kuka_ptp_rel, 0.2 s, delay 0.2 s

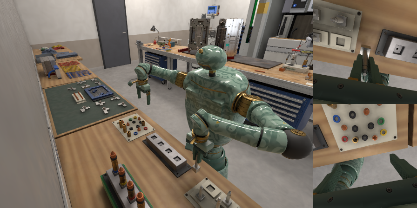R joints 117 75 -85 129 153 -129 102, 371 -321 184, 0 0 -100, 1 -100 0, 110. L joints 112 55 -94 122 135 -111 104, 424 226 125, -1 0 -100, 1 -100 0, 13. Torso joints 264. Base. Camera 865 565 700, -49 -73 -48, -82 57 -2

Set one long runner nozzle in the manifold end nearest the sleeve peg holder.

L: PTP_REL {A1 0.89, A2 -9.17, A3 -0.29, A4 -4.10, A5 0.37, A6 1.92, A7 3.86}
L: GRIP(0.0)
